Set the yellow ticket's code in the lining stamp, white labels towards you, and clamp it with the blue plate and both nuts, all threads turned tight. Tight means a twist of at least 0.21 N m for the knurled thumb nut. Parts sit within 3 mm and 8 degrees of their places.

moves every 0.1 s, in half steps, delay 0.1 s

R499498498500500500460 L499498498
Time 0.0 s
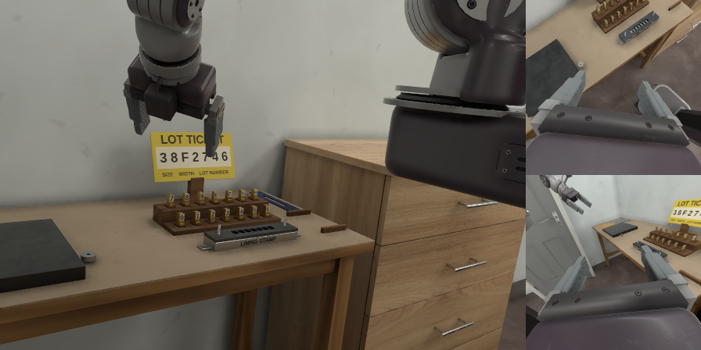C512 R590536476402508481481501598094e654464500 L474522414497573568597518484094e501416372

R500508506503502495460
R502520520509506489460
R501544546520512477464
R502570570531518464500
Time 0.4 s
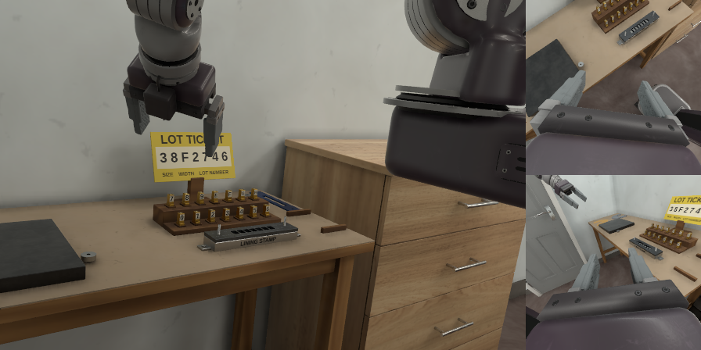C512 R590539479402514485484498599037e654464500 L474522414497573568597518484094e501416372

R508586589538522451500
R517594601542524444500
R530596602539522436500
R546592599536518431500 L501500498
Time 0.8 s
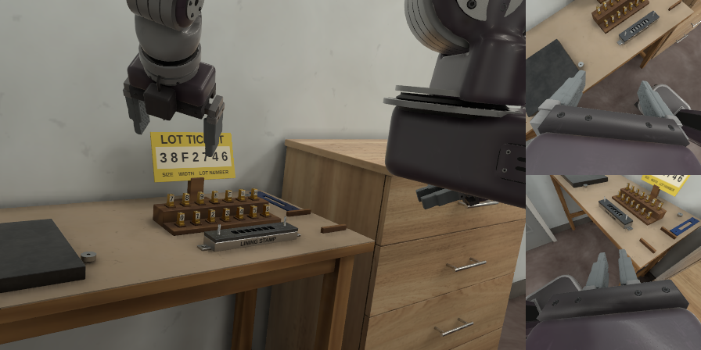C512 R592558499413549508494474596022e648461502 L474522414497574568597518484094e501416372

R565588593531516420500
R582584588524514412500
R585568560507510412500
R577546529491508419500
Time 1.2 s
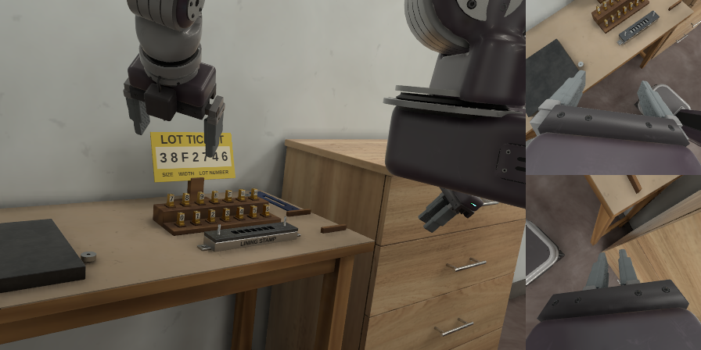C512 R607577519455585528483461591022e636459505 L474522414497574568597518484094e501416372

R556524498481506435500
R524508468472500456500
R502498451467496474500 L501498498
R497492449467496481500
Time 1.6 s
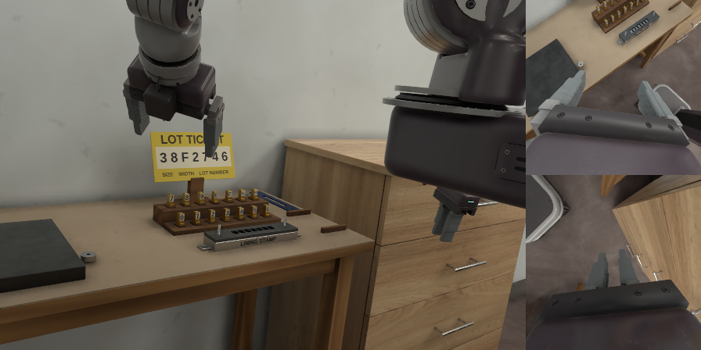C512 R615582517493599514473485595022e621456505 L474522414497574568597518484094e501416372

R478486432456492486500
R448478403443488496500
R416470408446492508500
R392466438461500518500
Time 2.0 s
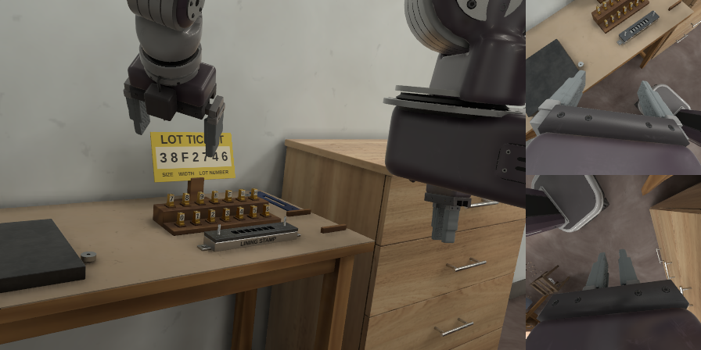C512 R608579500500598480467519592022e611453504 L474522414497574568597518484094e501416372

R375466466475506528500
R368466483486508536500
R368464497492510538500e457490490 Le502500499
R366460504497510540500
